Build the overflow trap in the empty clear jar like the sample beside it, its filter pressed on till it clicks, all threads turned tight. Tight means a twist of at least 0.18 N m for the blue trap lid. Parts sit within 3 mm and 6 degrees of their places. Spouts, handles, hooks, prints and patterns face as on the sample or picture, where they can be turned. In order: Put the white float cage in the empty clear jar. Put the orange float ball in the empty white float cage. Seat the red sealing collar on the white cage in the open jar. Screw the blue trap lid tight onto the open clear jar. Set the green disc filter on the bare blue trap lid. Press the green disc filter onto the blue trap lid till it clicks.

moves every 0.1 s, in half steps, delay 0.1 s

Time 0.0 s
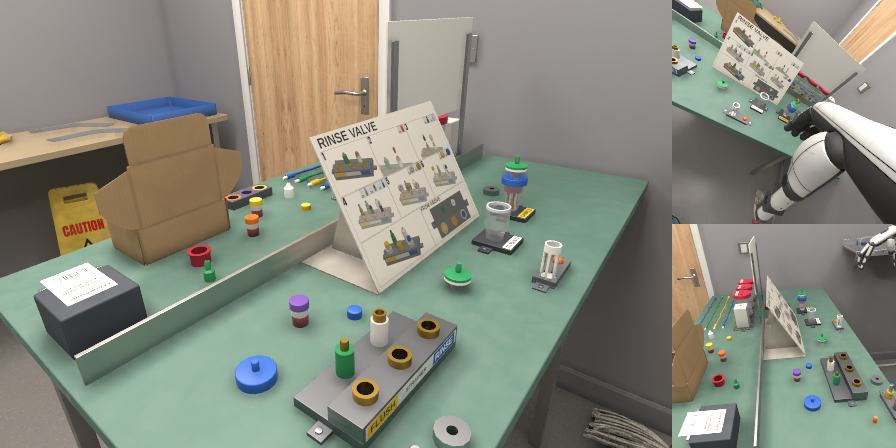C526 R660542416500600501435500576136t521485675i530648677m506649678r482650673l460647646e697462293

hold
B502501500
B507505502
B515510503
R496500500 B523516505
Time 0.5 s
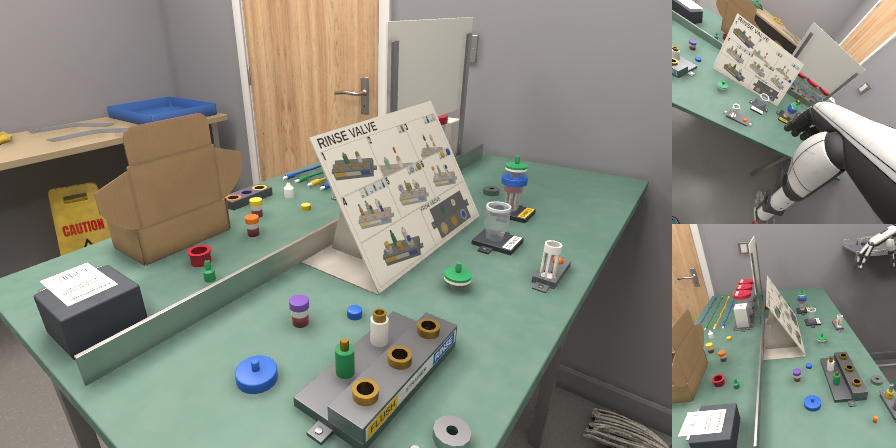C526 R657541417500600501434499575136t521484675i530648677m506649678r482650673l460647646e696462293

B530521506
B536524507
B541528509
B545531510
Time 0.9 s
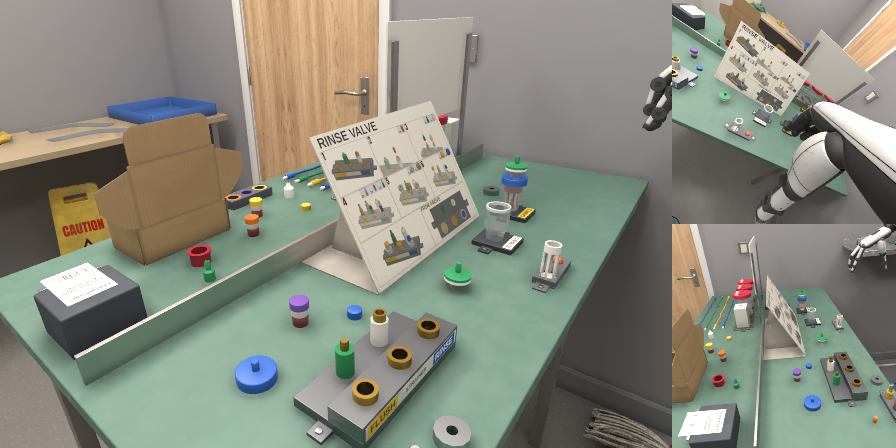C526 R638541420500600501433499574136t521484675i530648677m506649678r482650673l460647646e681462297

B549534510
B552536511
B555538512
B556539512
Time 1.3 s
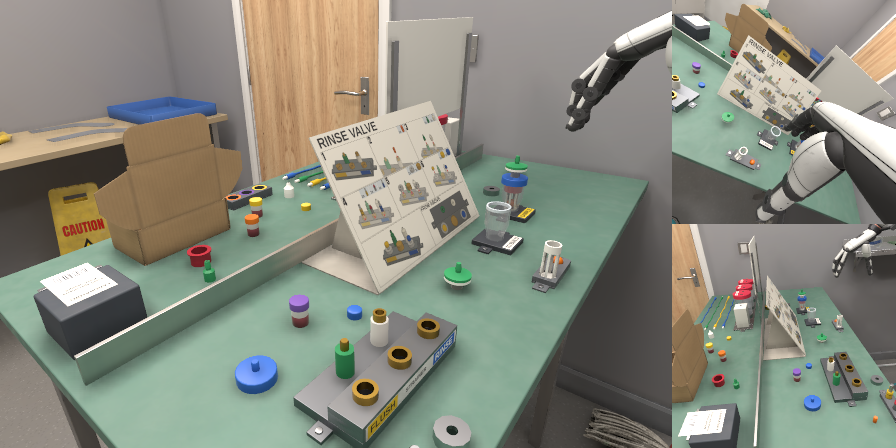C526 R607541424500600501430499572136t521484675i530648677m506649678r482650673l460647646e656462303

B556539512
B556539512
B554537511
B551535511
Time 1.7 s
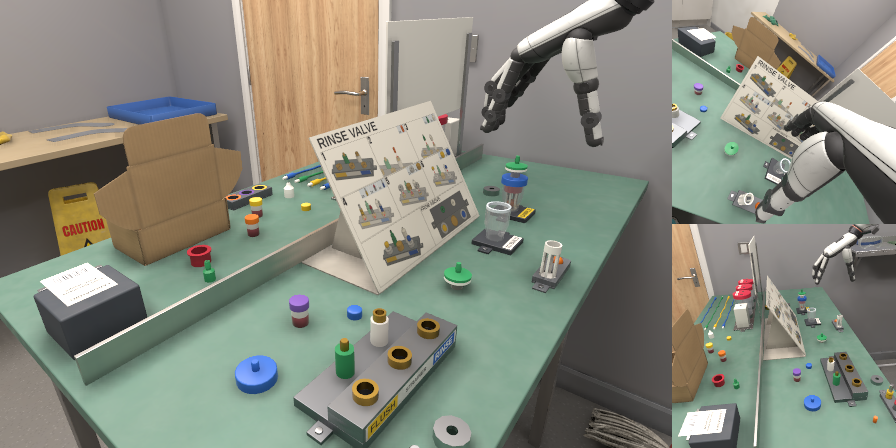C526 R573542428500600501428500569136t521484675i530648677m506649678r482650673l460647646e626462308

B546532510
B541529509
B537525508
B531521506
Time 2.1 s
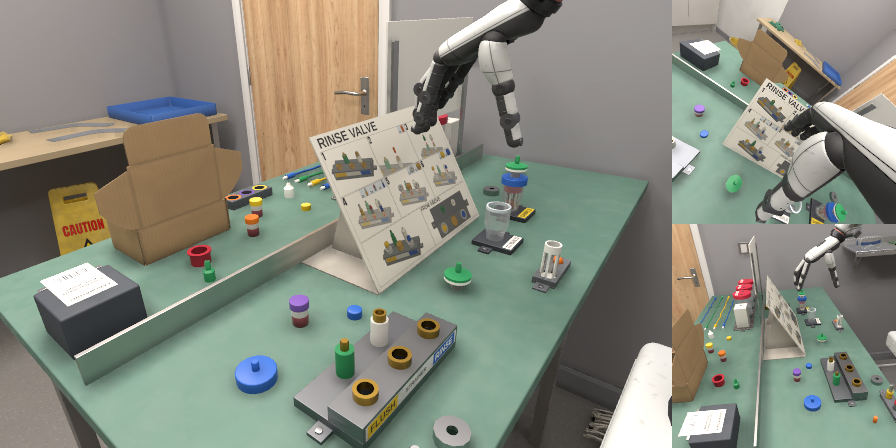C526 R545542429500600501426500567136t521484675i530648677m506649678r482650673l460647646e600462312

B524517505
B517512504
R505498498 B510506502
hold
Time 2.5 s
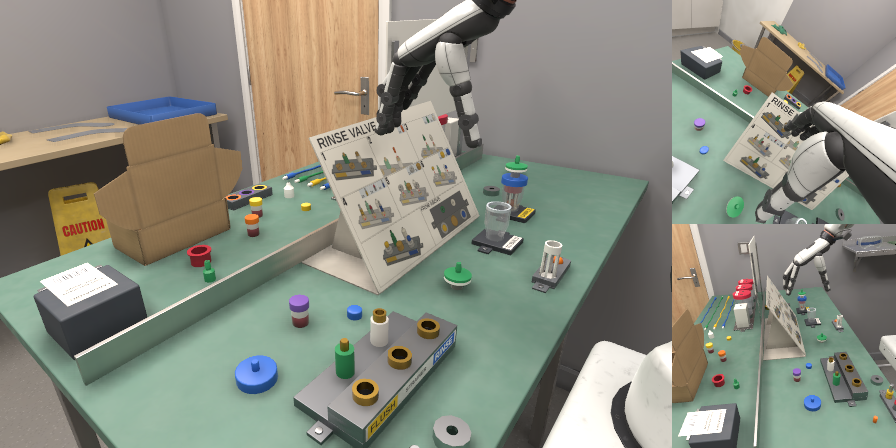C526 R532542430500600501425500566136t521484675i530648677m506649678r482650673l460647646e587462313

hold
hold
hold
hold
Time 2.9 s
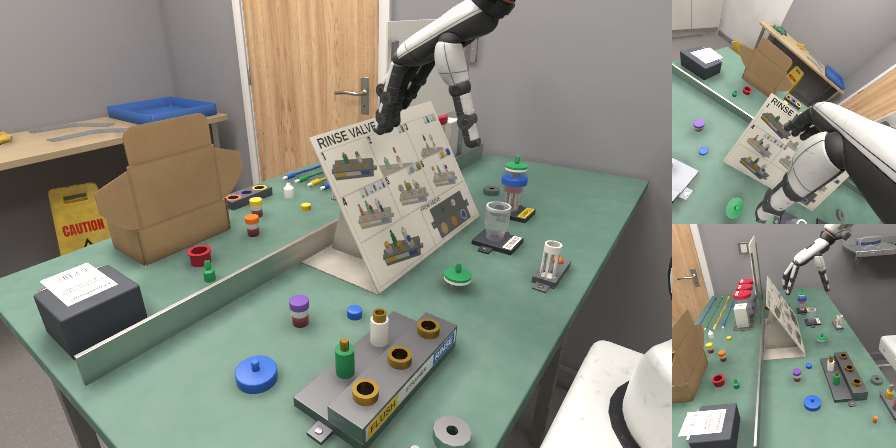C526 R532542430500600501425500566136t521484675i530648677m506649678r482650673l460647646e586462313

Ri499500500m500495500
Ri496500500m500466495r500478502l501493503
Ri494500500m501428470r500439488l503462509
Ri493500499m502426443r503412448l509419487
Rm503453439r504433425l509417448
